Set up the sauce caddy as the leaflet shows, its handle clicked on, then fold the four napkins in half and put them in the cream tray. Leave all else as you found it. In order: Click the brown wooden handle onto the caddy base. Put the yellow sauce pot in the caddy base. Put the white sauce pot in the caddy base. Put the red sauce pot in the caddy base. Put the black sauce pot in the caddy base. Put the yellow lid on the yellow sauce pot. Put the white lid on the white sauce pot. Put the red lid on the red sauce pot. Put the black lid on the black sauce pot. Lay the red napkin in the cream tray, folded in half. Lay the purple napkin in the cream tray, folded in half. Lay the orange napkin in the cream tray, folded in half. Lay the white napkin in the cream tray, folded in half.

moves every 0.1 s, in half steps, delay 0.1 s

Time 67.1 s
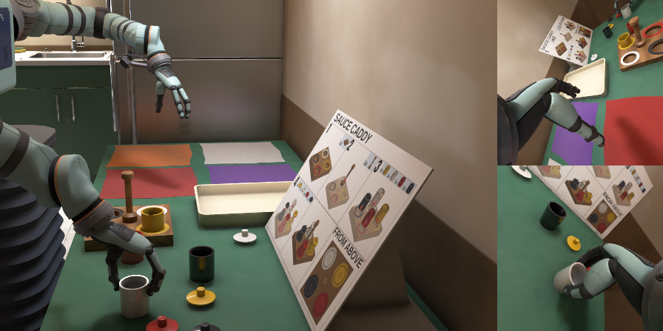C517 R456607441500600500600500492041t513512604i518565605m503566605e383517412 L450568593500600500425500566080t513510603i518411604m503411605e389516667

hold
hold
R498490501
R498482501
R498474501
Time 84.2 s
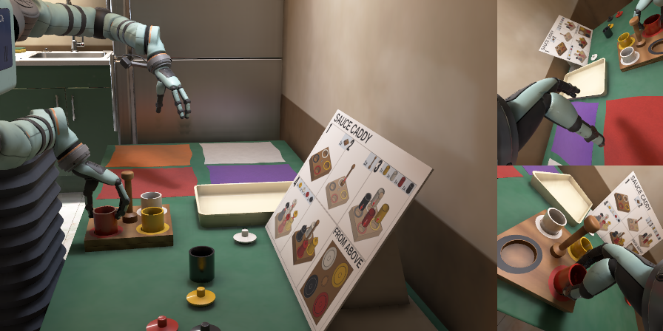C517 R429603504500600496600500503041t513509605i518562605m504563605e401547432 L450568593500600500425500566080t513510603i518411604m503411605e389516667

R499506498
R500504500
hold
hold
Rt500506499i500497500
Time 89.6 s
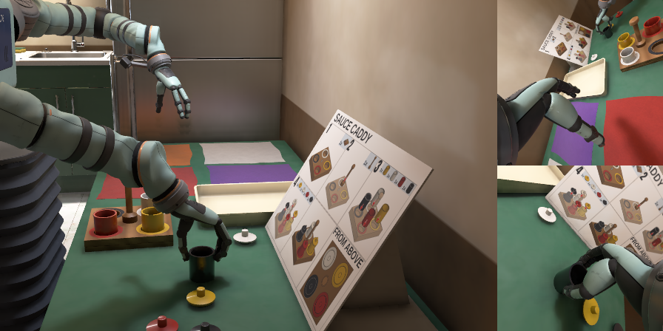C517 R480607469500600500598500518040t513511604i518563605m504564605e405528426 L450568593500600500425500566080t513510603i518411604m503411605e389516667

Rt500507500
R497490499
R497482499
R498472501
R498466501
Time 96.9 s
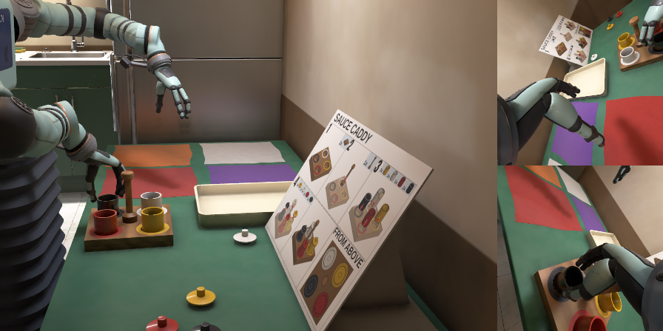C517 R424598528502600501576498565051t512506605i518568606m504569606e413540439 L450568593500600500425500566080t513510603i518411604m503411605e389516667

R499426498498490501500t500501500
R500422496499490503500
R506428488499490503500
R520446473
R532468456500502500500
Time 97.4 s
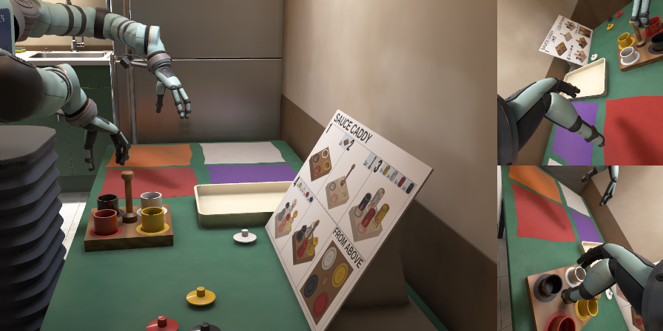C517 R425579526500600500569500572055t512506605i518573606m504573606e416523434 L450568593500600500425500566080t513510603i518411604m503411605e389516667

R540484441500506500500
R546494434500508500500e457456452
R549498430500510500500e458456458
R549500430500512500500
R550502432500512500500
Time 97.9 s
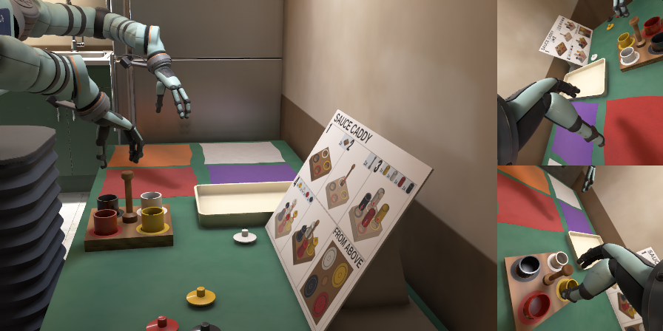C517 R437577508500600500574500567055t512506605i518573606m504573606e404511422 L450568593500600500425500566080t513510603i518411604m503411605e389516667

R548504433500514500500
R548510433501516497500
R546514434501518497500
R546518434499520498500
R546520434499522498500
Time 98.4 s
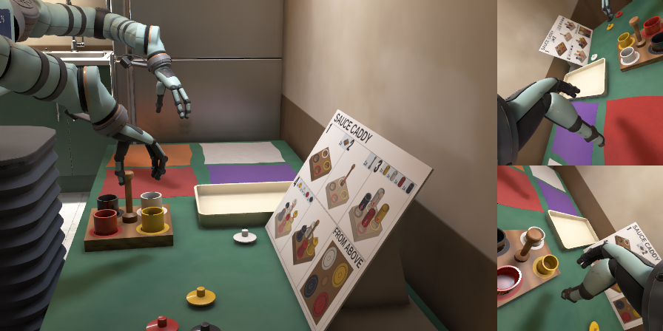C517 R453581488501600501585499553055t512506605i518573606m504573606e396508417 L450568593500600500425500566080t513510603i518411604m503411605e389516667

R547522436501522497500
R545524436500524496500
R545522436500524496500
R545522436501522497500
R545524436499522498500
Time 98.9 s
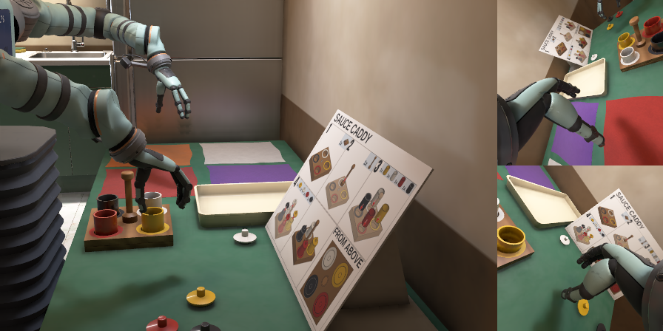C517 R465587471503600502593497536055t512506605i518573606m504573606e394510416 L450568593500600500425500566080t513510603i518411604m503411605e389516667

R545524436498524496500
R545522436500524496500
R545524436501522497500e516518510
R540528445499520498500e519520513
R532530456498516496500e517526512
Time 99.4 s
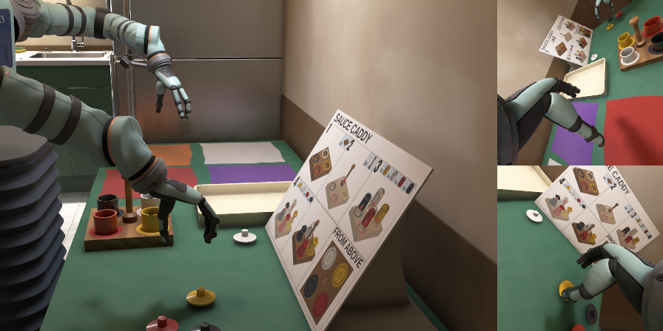C517 R478595453505600501599495515055t512506605i518573606m504573606e397515418 L450568593500600500425500566080t513510603i518411604m503411605e389516667

R518534474499512498500
R507536488499506498500
R503530496
R498522501
R496510502
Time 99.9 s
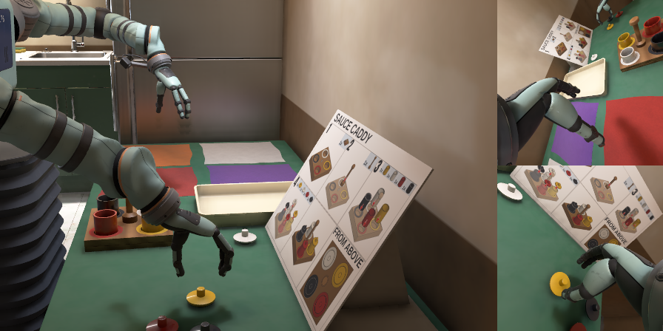C517 R482604447506600501600494508055t512506605i518573606m504573606e399522420 L450568593500600500425500566080t513510603i518411604m503411605e389516667

hold
hold
hold
R499500503t500505500i500495500m500494500
R499504503t500510500i500489500m500489500
R498508501t500511500i500489500m500488499
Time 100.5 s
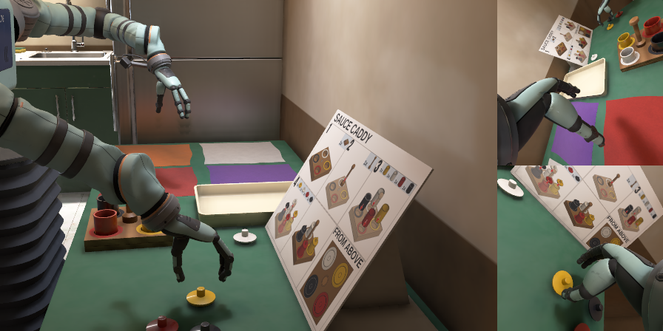C517 R482606448506600500599494508050t513508605i518571606m504571606e400523420 L450568593500600500425500566080t513510603i518411604m503411605e389516667

R498510501t500511500i500489500
R498512501t500503500i500494500m500494500
R498512501t500503500i500496500m500496500
R498510501i500498500m500499500
R497508499t500507499i500495499m500498499
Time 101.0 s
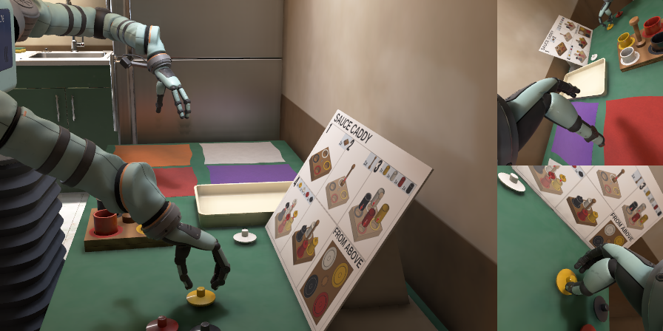C517 R482610448506600501599494508028t513518605i518558606m504559606e400526421 L450568593500600500425500566080t513510603i518411604m503411605e389516667

R498506501t500501500i500499500m500499500
R498504501t500502500i500501500
hold
R498498501
hold
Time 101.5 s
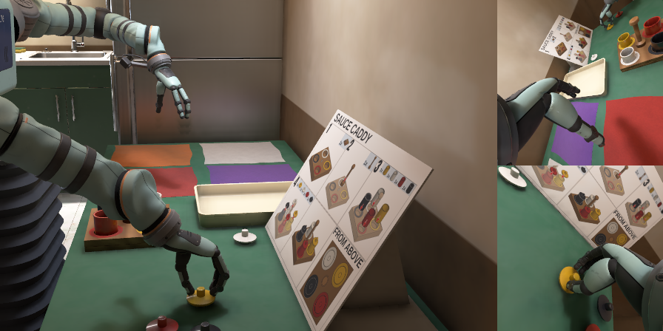C517 R482612448506600500599494508024t513521605i518558605m504557605e400527422 L450568593500600500425500566080t513510603i518411604m503411605e389516667

hold
Rt500503500i500497500m500497500
Rt500505500i500494500m500495500
Rt500505500m500495500
Rt500505500i500494500m500495500
Rt500505500i500494500m500495500
Rt500505500i500494500m500495500
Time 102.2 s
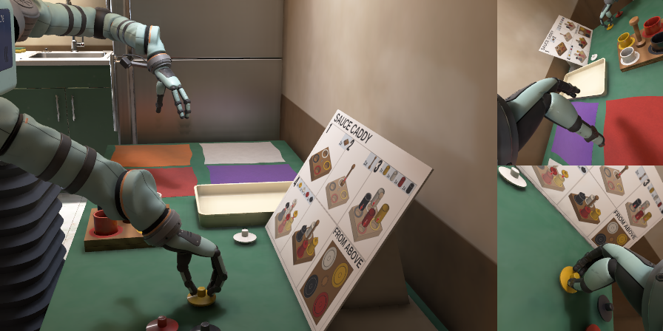C517 R482612448506600500599494508012t513527605i518551606m504552605e400527422 L450568593500600500425500566080t513510603i518411604m503411605e389516667

Rt500505500i500494500m500494500
Rt500502499i500497499m500499499
Rt500507498i500496498m500498499
Rm500499498
Rt501509498i499495499m500497499
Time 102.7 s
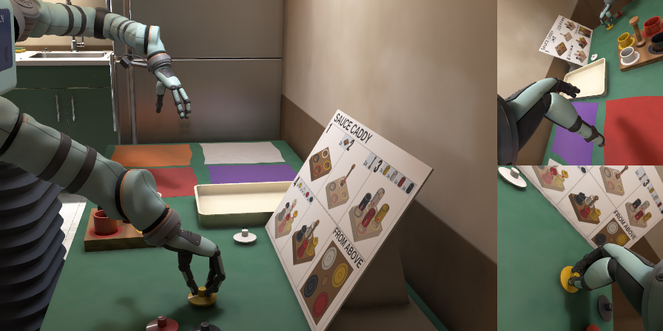C517 R482612448506600500599494508007t513528605i518547606m504549606e400527422 L450568593500600500425500566080t513510603i518411604m503411605e389516667

Rt501508498i499495499
hold
hold
R498492501
R498484501
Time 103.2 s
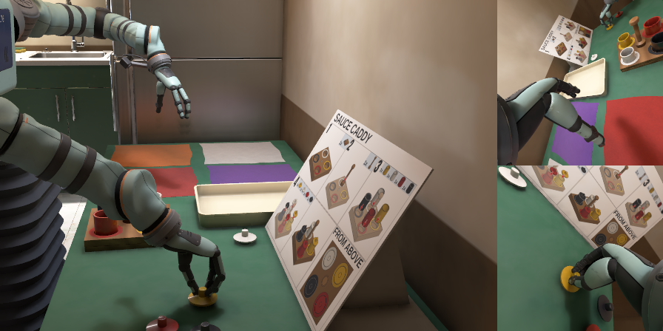C517 R482612448506600500599494508006t513529605i518547606m503549606e400527422 L450568593500600500425500566080t513510603i518411604m503411605e389516667

R498474501
R496464502
R495456503
R495454507
R492454515500498500500
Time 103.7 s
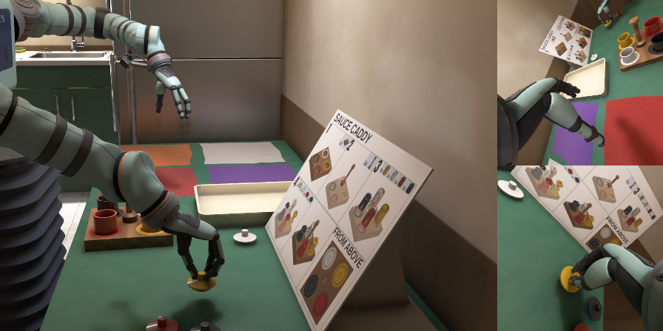C517 R481602448506600500599494508006t513529605i518547606m503549606e399521419 L450568593500600500425500566080t513510603i518411604m503411605e389516667

R487458524500496500500
R480468536501494502500
R473478546501494502500
R469486555500492500500
R468490559500492500500
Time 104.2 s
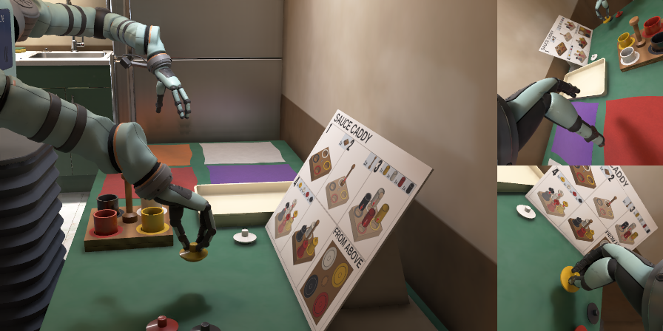C517 R475595461506600501599494514006t513529605i518547606m503549606e397517418 L450568593500600500425500566080t513510603i518411604m503411605e389516667

R468492559500492500500e506502504
R467490560502492499500
R467490560503490501500
R468492559501490502500
R468490559500492500500
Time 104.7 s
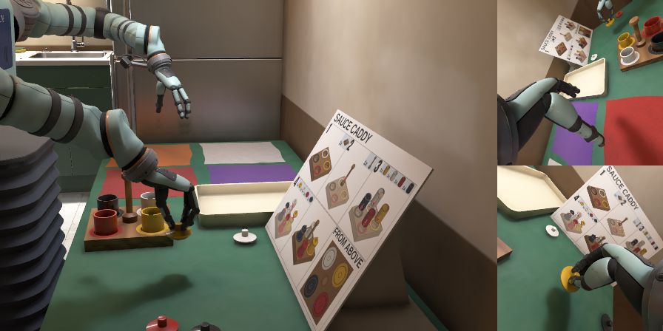C517 R467593477506600502597494522006t513529605i518547606m503549606e398519419 L450568593500600500425500566080t513510603i518411604m503411605e389516667

R468490558500492500500
R468490558500492500500
R468490559500492500500
R467490560501490502500
R468490559501490502500
